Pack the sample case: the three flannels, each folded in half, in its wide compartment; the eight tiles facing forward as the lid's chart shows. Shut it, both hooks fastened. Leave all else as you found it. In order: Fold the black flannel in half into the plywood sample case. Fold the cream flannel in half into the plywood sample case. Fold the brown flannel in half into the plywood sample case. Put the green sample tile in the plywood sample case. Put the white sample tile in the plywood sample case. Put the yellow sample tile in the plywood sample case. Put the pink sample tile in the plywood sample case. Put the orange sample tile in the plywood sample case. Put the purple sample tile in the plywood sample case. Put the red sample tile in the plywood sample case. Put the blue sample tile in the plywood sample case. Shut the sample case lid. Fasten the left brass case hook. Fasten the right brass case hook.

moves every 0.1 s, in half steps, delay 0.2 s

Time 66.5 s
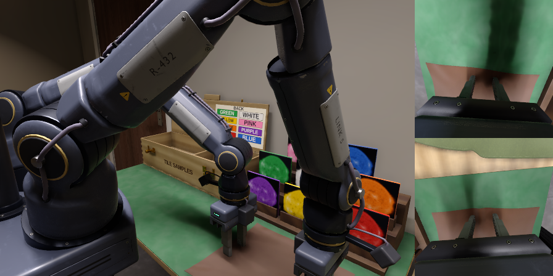C514 R547599341500600500427500432040e515472319 L513599378500600500573500568037e458490404

R497502500500500500490 L497502500500500500490
hold
hold
R497500500
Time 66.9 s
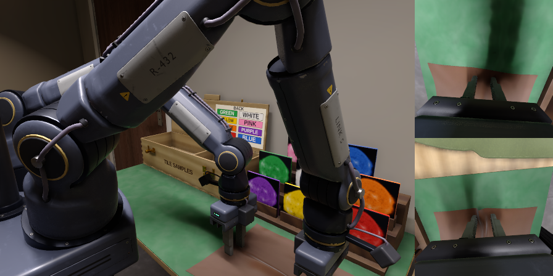C514 R547599341500600500427500432028e515472320 L513599378500600500573500568028e458490404

R497500500500500500490 L497502500500500500490
R497502500
hold
hold
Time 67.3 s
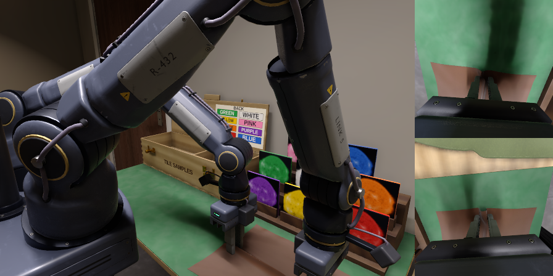C514 R547599341500600500427500432018e515472320 L513599378500600500573500568018e458490404

R497502500500500500491 L497502500500500500491
hold
R496502498500500500495 L497502500500500500495
R496500498500500500495
R497502497
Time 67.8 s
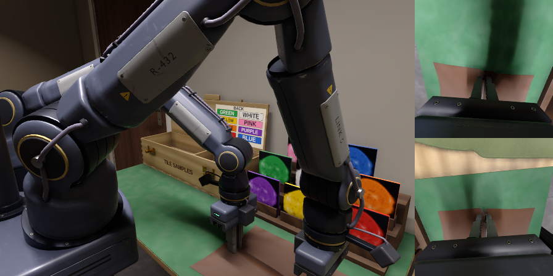C514 R547599342500600500427500431006e515472320 L513599378500600500573500568003e458490403

hold
hold
hold
hold
hold
hold
R497500497
hold
R497502497
hold
hold
hold
hold
hold
hold
hold
hold
R497500497
hold
R497502497
hold
hold
hold
hold
hold
hold
hold
hold
hold
R497500497
hold
R497502497
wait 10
R497500497
hold
R499502499
hold
hold
hold
hold
L497504503
hold
hold
L497502500
R497500497
hold
hold
R499484499 L496486501
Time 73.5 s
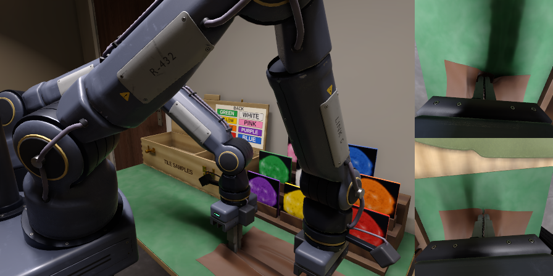C514 R547599342500600500427500431002e515472320 L513599378500600500573500568002e458490403

R499466499 L496468501
R499444501 L497446500
R496434501 L496436501
R499430501 L496430501
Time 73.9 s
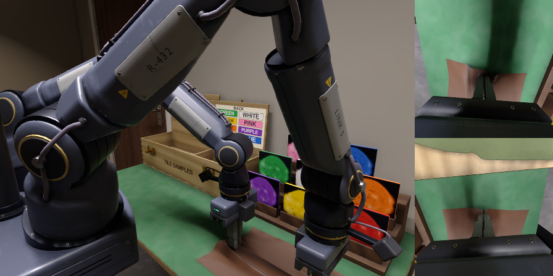C514 R547595341500600500427500432002e513470319 L513595378500600500573500568002e457488404

R499434501 L496432501
R499438501 L496438501
R499440501 L497440503
R498444504 L496444504
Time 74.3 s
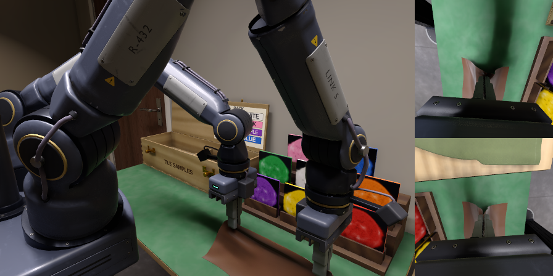C514 R547581342500600500427500432002e505461318 L513581378500600500573500568002e454480405

R494448508 L491448508
R483452520 L482452519
R472452535 L470452535
R457454551 L456456553
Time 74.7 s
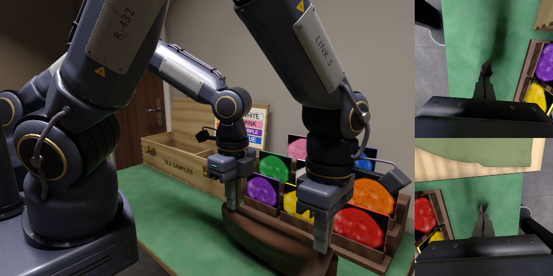C514 R546570343500600500427500431002e499455318 L512570379500600500573500568002e450473407

R447456566 L445456568
R436460576 L435460577
R430460584 L428460585
R425462588 L425464588
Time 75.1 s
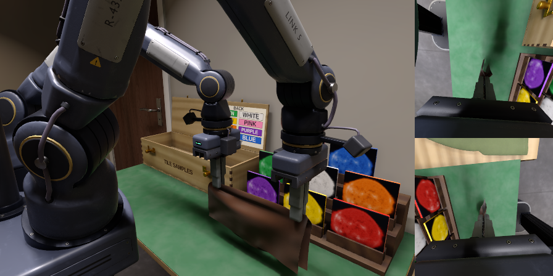C514 R537561354500600500427500431002e492449320 L503561391500600500573500568002e443463415

R425464591 L427464589
R430468584 L430468587
R434472580 L434470580
R437472577 L437472577
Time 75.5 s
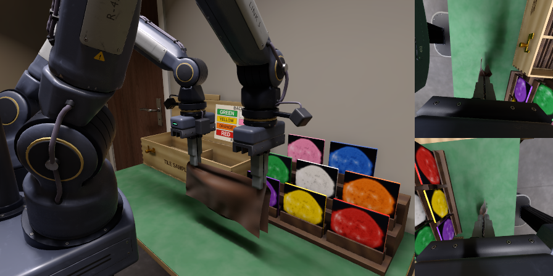C514 R521553374500600499427500431002e486445325 L487553411500600500573500568002e426449429

R437474577 L437472577
R436474578 L435474577
R434476580 L433476578
R433476581e525508537 L434476580
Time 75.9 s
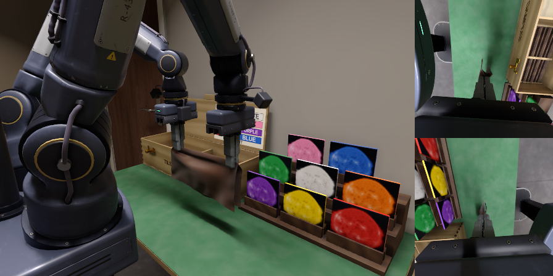C514 R511549388500600499427500431002e486444328 L477549424500600500573500568002e416445436

R434478580e527512543 L436478578
R436478581 L436478581
R436480581 L436480581
R436482581 L436480581
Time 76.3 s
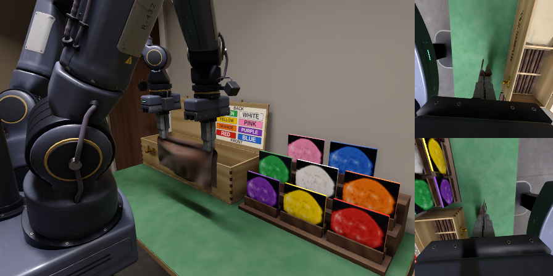C514 R498544404500600499427500431002e490446335 L464544440500600500573500568002e401441442

R439484581 L439482579
R441484582 L440482580
R443486580 L442486579
R444488579 L446486578
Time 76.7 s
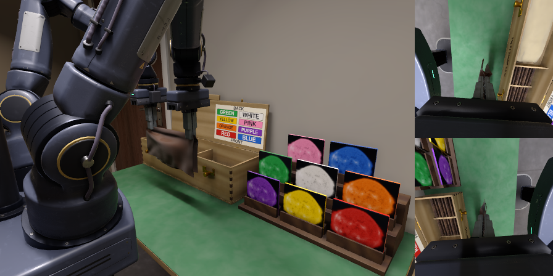C514 R486540421500600499427500431002e494448348 L452540457500600500573500568002e387440445

R449488578 L449488578
R451488584503500500500 L450488585
R452490591 L452488591501500499500
R455492597503502497500 L455488594
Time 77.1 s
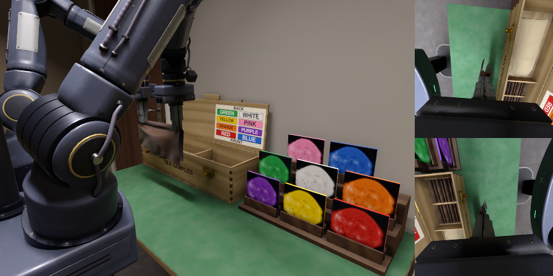C514 R475537437500600499427500431002e494451364 L441538473500600500573500568002e379440446

R459492595 L458490594504500499500
R465492596503500497500 L463490594504500499500
R475492589503500497500 L474490588503500497500
R487494581504500496500 L485492583504500496500
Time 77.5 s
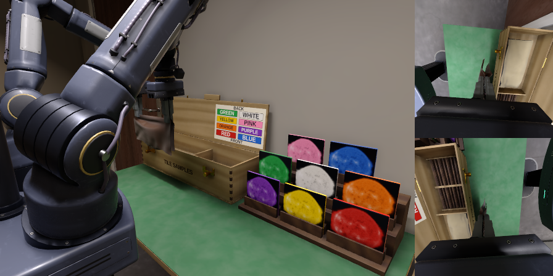C514 R466535457501600501427501432002e489456382 L432536493501600501573499568002e376441449

R496496573504500496500e478538560 L496496573506500498500
R512498567506500495500 L510496566506500498500
R525500564506500495500 L522498564506500495500e535516528
R536500564507500493500 L535498563507500493500
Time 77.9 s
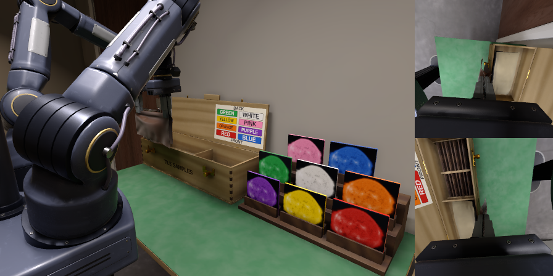C514 R464534475504600503427505432002e483465398 L430535511504600503573495568002e380444456

R543500563509500492500 L542498562509500492500
R549500561509500489500 L545498559510500491500
R549500555509500489500 L548498554510500491500
R549502550509500489500 L549500550510500491500
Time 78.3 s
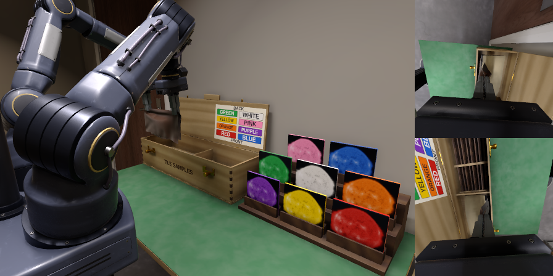C514 R472534488509599508427512432002e479472406 L438535525509599508573488568002e388448462

R553508544510500491500 L551506546510500491500
R550514541510500491500 L547512541509500492500
R545518538509500492500 L542516538509500492500
R538522533506500492500 L536520532507500493500
